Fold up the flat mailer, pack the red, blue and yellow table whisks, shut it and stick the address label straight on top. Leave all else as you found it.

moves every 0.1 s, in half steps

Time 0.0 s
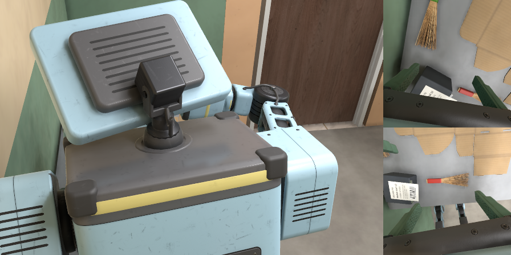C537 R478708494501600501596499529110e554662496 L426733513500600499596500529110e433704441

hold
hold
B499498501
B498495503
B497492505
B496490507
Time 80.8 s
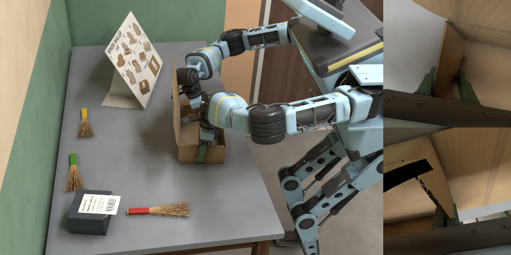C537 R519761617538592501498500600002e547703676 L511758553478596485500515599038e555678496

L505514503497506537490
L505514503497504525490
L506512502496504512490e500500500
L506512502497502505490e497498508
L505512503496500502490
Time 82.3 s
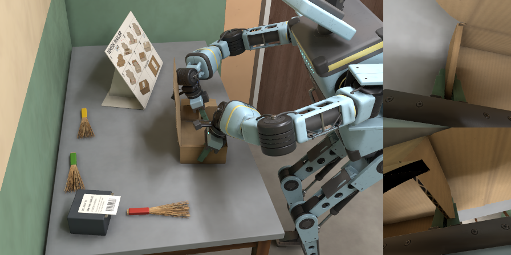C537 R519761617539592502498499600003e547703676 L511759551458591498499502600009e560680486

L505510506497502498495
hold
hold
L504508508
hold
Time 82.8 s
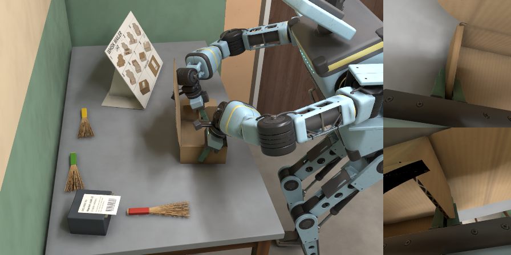C537 R519761617539592502498499600003e547703676 L511759551458591498498502600009e560680486

L504510508498504496506
L504518508499504497500
L505526506
L505532506501504496500
L504536508501504496506
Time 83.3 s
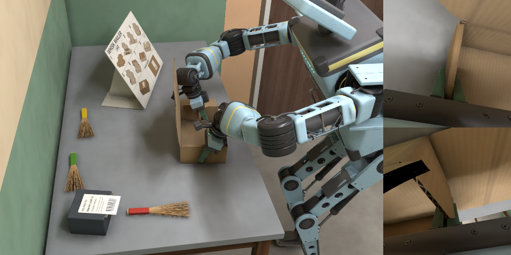C537 R519761617539592502498499600003e547703675 L511760551458591498499501600010e561681486

hold
L503528507
L503528507
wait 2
L503528507
L503530507
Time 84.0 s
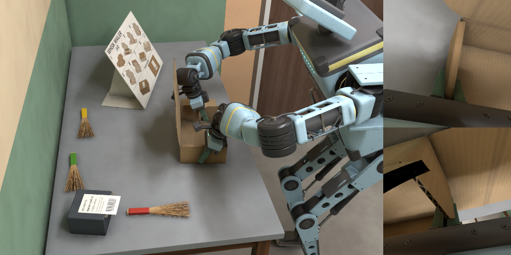C537 R519761617539592501498499600003e547703675 L512761551459591498499501600009e560681486

hold
L503532507
hold
hold
hold
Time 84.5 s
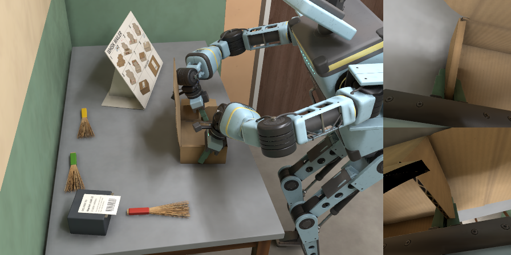C537 R519761617539592501498499600003e547703675 L512761551460591498499501600009e560681486

hold
hold
hold
L500536507
L500540507
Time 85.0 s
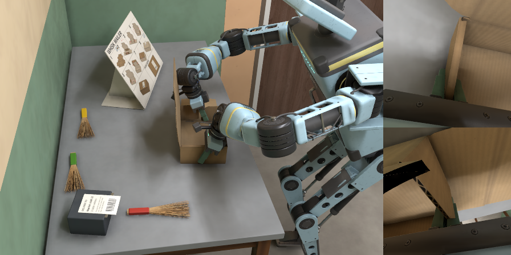C537 R519761617539592501498499600003e546703675 L512761551460592498499502600010e560681487

L500540507
hold
L500538507
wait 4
R505520493496504495517 L500538507502504501504
hold
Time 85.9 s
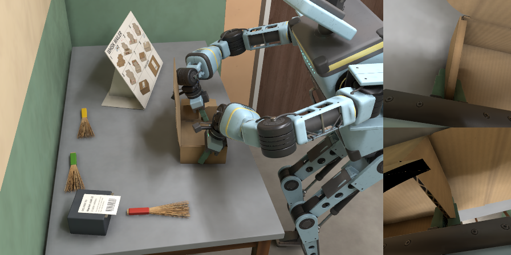C537 R519761617539592501498500600005e547703675 L512761551460592498499501600010e560682487

hold
hold
R498498503499500497503 L501530506e498506503
R493462503500498507500 L501518506e498502503
R489428502499498516500 L501510506
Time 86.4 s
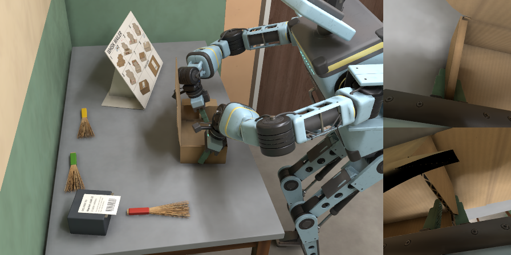C537 R519759616535594499499501600023e547702678 L512761552461592499499501600009e560681487

R491412503499500526500
R493422517499500529512
R492438536499500526500
R489460558500500522518
R488476577499500519500
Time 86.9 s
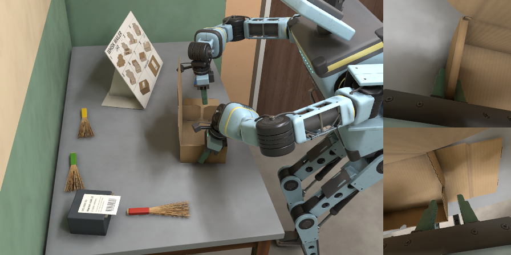C537 R517740624512599499498501600049e549692691 L512761552461592500500500600009e560681487

R484492586497500515518
R483512588493500510500
R481528584493500507514
R482534582491500506500
R486526563492500504500
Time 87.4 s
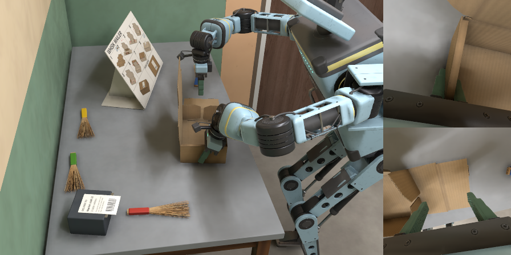C537 R513743646502600493498507600080e562692709 L512761552461592500500500600009e560681487

R493514531
R498504506499500502500
hold
hold
R506528499500502500500
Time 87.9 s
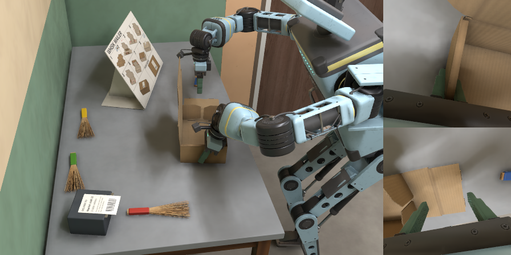C537 R512744650500600491498509600080e565692712 L512761552461592500500500600009e560681487

R511556498500504500500
R516568499501506498500
R514562500500506500500
R508550498
R503536499
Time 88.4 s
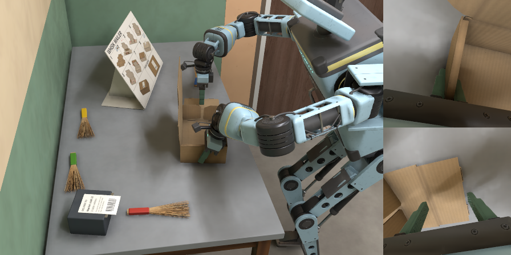C537 R515759650500600491502509600080e567698712 L512761552461592500500500600009e560681487

R499526497e498504496
R498522499
R500514500
R500510500
hold
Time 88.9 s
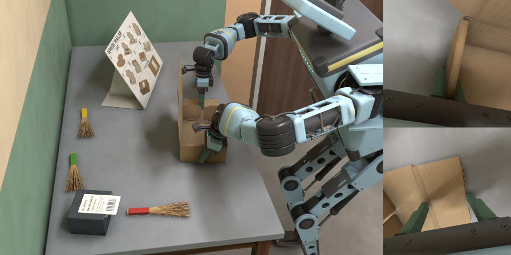C537 R515763650499600492502508600080e566699711 L512761552461592500500500600009e560681487

hold
R499506487
R500504476
R500504476
R501502481 L500510500499500504500
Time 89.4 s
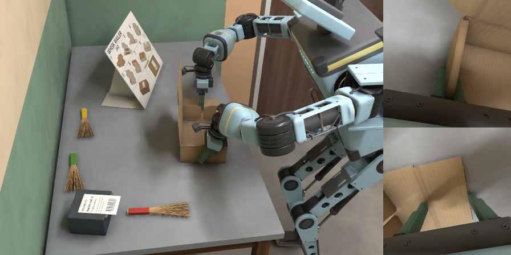C537 R515763649500600494503506600082e565699710 L512761552461592500500501600009e560681487

R501500481
R500496483
R500486483488500499500
R500476483481500499500
R501468481473500501500
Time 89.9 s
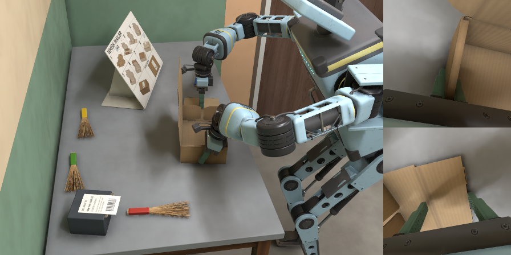C537 R515761648500599489502511599083e566698711 L512761551461592499500501600009e560681486

R502462480466500500500
R502458477461500500500
R501458474461500500500
R501462474461500500500
R501466471461498500500
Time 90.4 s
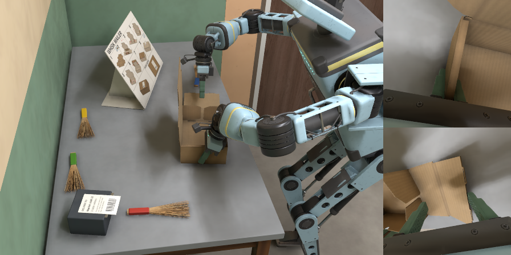C537 R515750646499593462502538593082e573696718 L512761551461592499500501600009e560681486

R501472467467498499500
R500478461476500500500
R500492451490500500500
R500510444506500499500
R500530444516498499500
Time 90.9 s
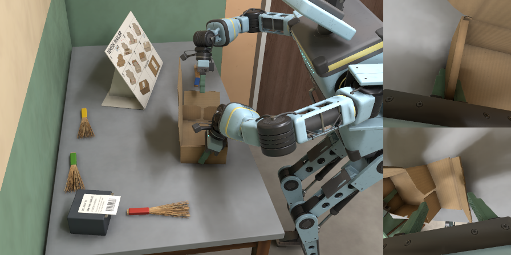C537 R515743641499588453502547588081e572696717 L512761551461592499500501600009e560681486

R501544450516498499500
R501548460506498499500
hold
hold
hold
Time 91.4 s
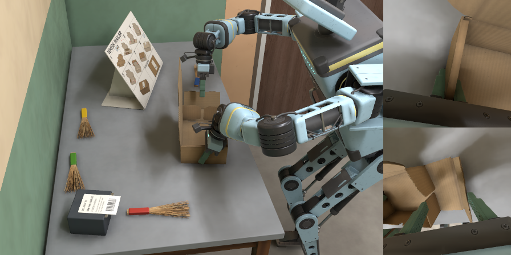C537 R515743637499595469503531595081e565695711 L512761551461592499500501600009e560681487

R501522484478498500500
R501498488471498499500e526502523
R501488484461498500500
R500486478456498501500 L497510505
R499488477454500500500
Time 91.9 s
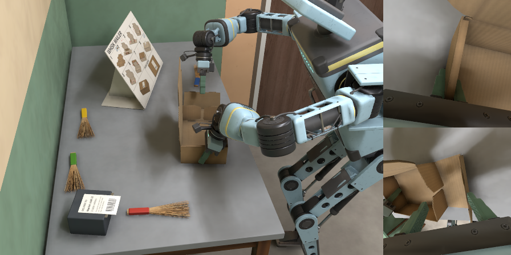C537 R515740634499587451502549587080e570695715 L512761551461592499500501600009e560680486

R500490476456500501500
R500494476458500500500
R499498477464500499500
R498502482468500500500
R497504486473500501500
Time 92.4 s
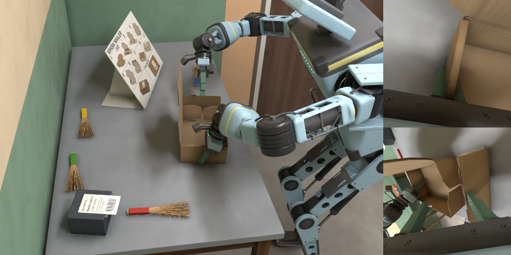C537 R515737629499566425501575566080e576701718 L512761552461592499500501600009e560680487

R499508494
R500512500493500500500
R501510503
hold
hold
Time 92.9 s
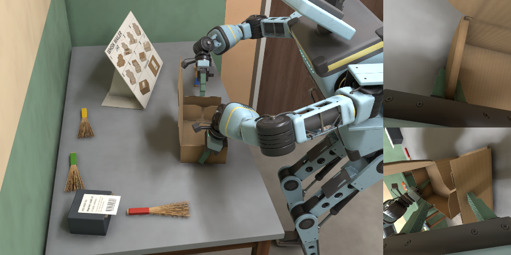C537 R515739629499560420501580560080e577703718 L512761552461592500500501600009e560680487

hold
R498508506516500499496
R500518514532500500500
R498524523539500500496
R499530529539500500500
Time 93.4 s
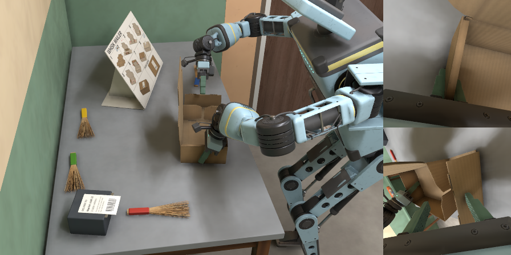C537 R515742631499574433501567574072e575700718 L512761552461592500500501600009e560680487

R498532530539500500496
R498532530539500500500e478482490
R499528526537500499496
R498524523533500498500
R500522522532500500496
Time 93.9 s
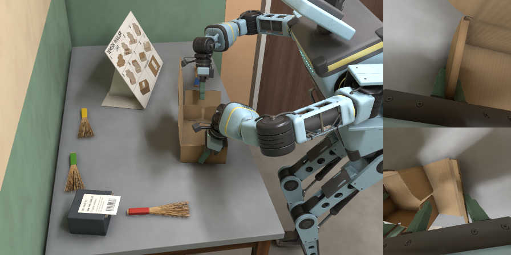C537 R515750639500592461502539592064e569697715 L512761552461592500501501600009e560680487

R500520522529500501500
R501514513517500500496
R499506504
R500504500500500500496
hold
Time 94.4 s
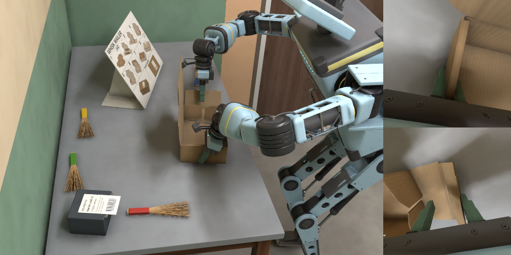C537 R515752642499597474502526597053e567696713 L512761552461592500501500600009e560680487

R500502500500500500496
R498500499
R498500499500500500496
hold
R500500500500500500496
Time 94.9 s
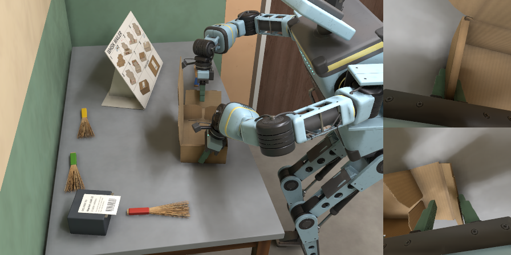C537 R515752642499597474502526597045e567696713 L512761552461592500501500600009e560680487

hold
R500502500500500500496
hold
R498502499500500500496
hold
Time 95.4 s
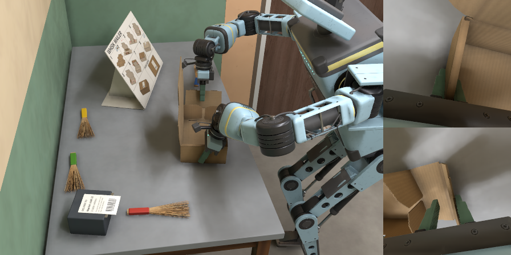C537 R515753642499597474502526597033e567696713 L512761552461592500501500600009e560680487

R498500499500500500496
hold
R500500500500500500496
hold
R499502502500500500496
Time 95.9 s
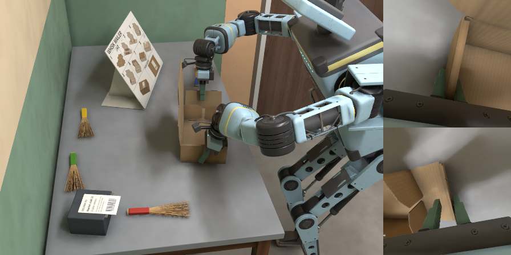C537 R515752642499597474502526597025e567696713 L512761552461592500501500600009e560680487

hold
R498500499500500500496
R498500499
R498500499500500500496
hold
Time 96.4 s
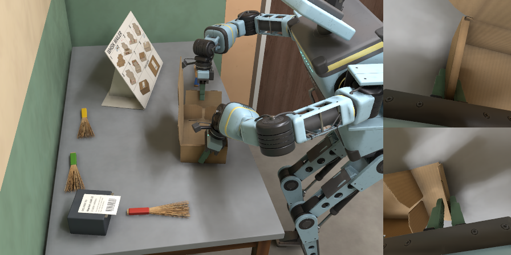C537 R515752642499597474502526597014e567696713 L512761552461592500501500600009e560680487

R500502500500500500496
hold
R500502500499500497497
hold
R499500497500500500497
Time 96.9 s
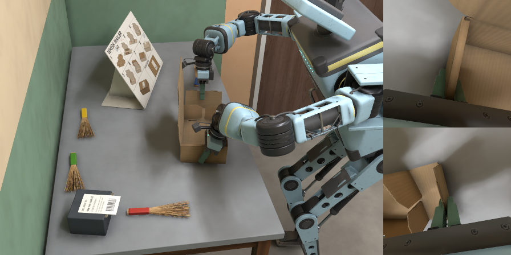C537 R515753642500597474502526597004e567696713 L512761552461592500501500600009e560680487

hold
hold
hold
hold
R500488490504500501506
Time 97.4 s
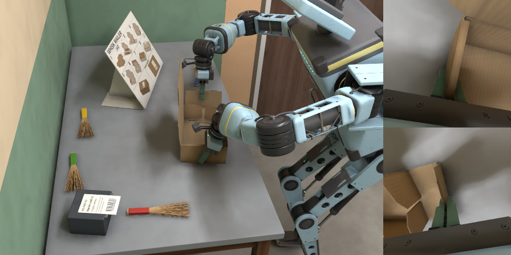C537 R515752643500597476502524597002e567696713 L512761552461592500501500600009e560680487

R499474484512500501500
R499462477517500500500
R499456470522500500500
R500454461526500501500
R500454454529500501500
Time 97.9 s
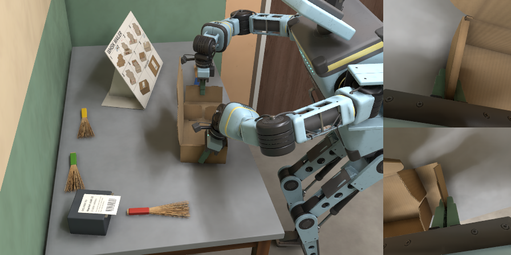C537 R515742637500600499502501600003e558692704 L512761552461592500501500600009e560680487

R499458448529500501500
R498466443529498501500
R499474438528498502500e451458413
R501480435528500502500e456442409
R500488437526500501500e464440404
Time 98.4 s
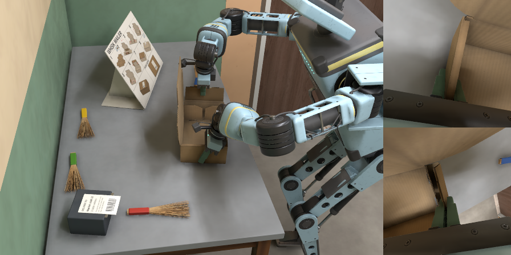C537 R515733622501596528502472596003e544682681 L512761552461592500501500600009e560680487

R500496447524498500500e473446409
R499506487513498502500e490458462
R499514529e505470521
R500524553e512490550
R501530552493500500511e515506556
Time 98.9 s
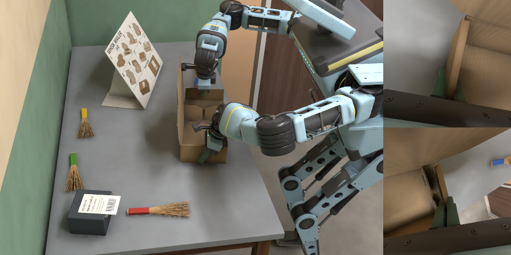C537 R515735624500593536502464593003e542672675 L512761552461592500501500600009e560680487

R499524533491500499500
R499516516488500499530
R498506506478500500500
R500504500467500499526
R500500500461500500500
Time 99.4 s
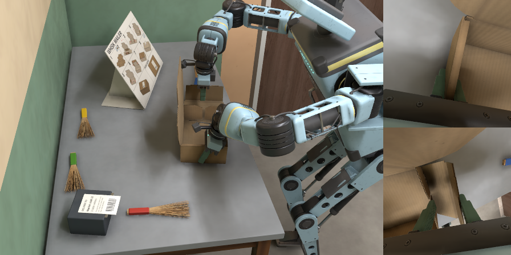C537 R515738628500599517502483599053e546675687 L512761552461592500501500600009e560680487

R499498502460500501526
R499498504460500501500
R499500504460500499526
R499500502460500499500
R498498499461500500522
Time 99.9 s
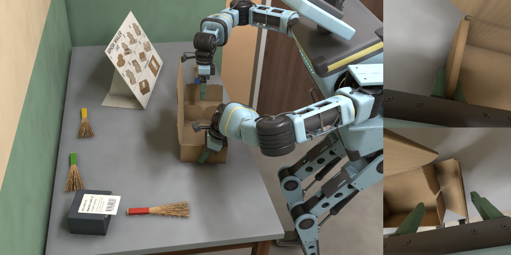C537 R515738629500598480502520598101e556680704 L512761552461592500501500600009e560680487

R498498499461500500500
R499500502460500499500
R499504509460502499500
R499506512463502501500
R499504509477500501500
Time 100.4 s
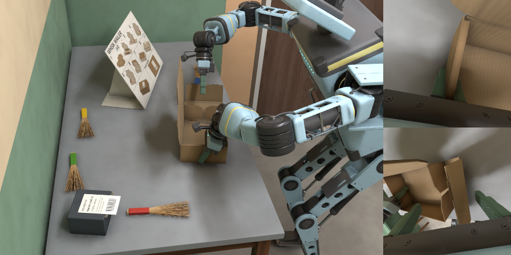C537 R515738631499585448502552585110e567687715 L512761552461592500501500600009e560680487

hold
R498502499498500499500
hold
hold
R499514497486500500500e510506507
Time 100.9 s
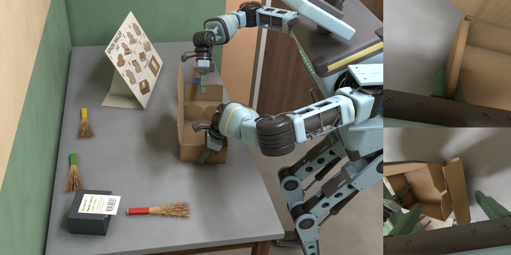C537 R515739630499584445502555584110e568687716 L512761552461592500501500600009e560680487

R500528493471500499500
R500534490468500500500
R500530483473500501500
R498522472483500500500
R500512466490500500500
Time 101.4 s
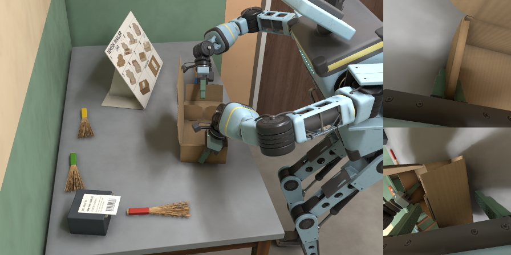C537 R515746625499569428501572569110e571694717 L512761552461592500501500600009e560680487

R499492470488500499500
R499476480483502500500
R500468483480502501500
R501468481478500500500
R499470477478500500500
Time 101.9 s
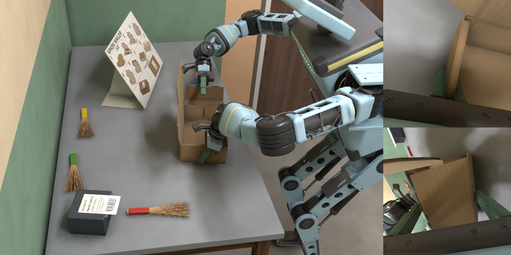C537 R515739620499556417502583556110e572697716 L512761552461592500501500600009e560680487

R498474472481500499500
R499482470486500500500
R499488470
R499496480497500501500
hold
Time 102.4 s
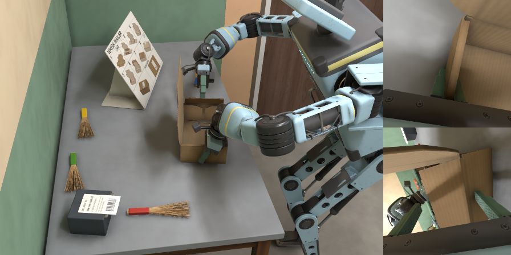C537 R515736614499549413501587549110e571700714 L512761552461592500501500600009e560680487

hold
hold
R502510504498500499480
R503518509498500499464
R502520511501500498500e504498505
